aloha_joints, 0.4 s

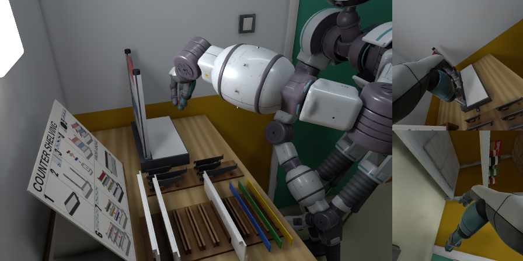R joints 50 0 -123 67 9 -109 109, 234 -2 364, -10 -67 -73, 98 -18 3, 119, tips 21 -14 152, 30 130 154, 6 130 154. L joints 117 51 -83 97 119 -54 -42, 755 114 1142, 13 -21 -97, -18 96 -23, 6, tips 22 -45 152, 33 -71 154, 9 -72 154. Torso joints 453. Base. Camera 838 1021 1534, -13 -87 -48, -99 16 -3
[2.045, 0.894, -1.443, 1.687, 2.076, -0.950, -0.734, 0.05, 0.022, -0.045, 0.152, 0.033, -0.071, 0.154, 0.009, -0.072, 0.154, 0.875, -0.004, -2.139, 1.168, 0.161, -1.907, 1.895, 1.00, 0.021, -0.014, 0.152, 0.030, 0.130, 0.154, 0.006, 0.130, 0.154, 0.453, 0.000, 0.000, 0.000]

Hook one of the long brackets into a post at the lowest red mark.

[1.925, 1.015, -1.470, 1.842, 2.010, -0.832, -0.877, 0.09, 0.022, -0.042, 0.153, 0.034, -0.073, 0.154, 0.009, -0.073, 0.155, 0.874, -0.005, -2.140, 1.166, 0.161, -1.907, 1.895, 1.00, 0.021, -0.014, 0.152, 0.030, 0.130, 0.154, 0.006, 0.130, 0.155, 0.454, 0.000, 0.000, 0.000]
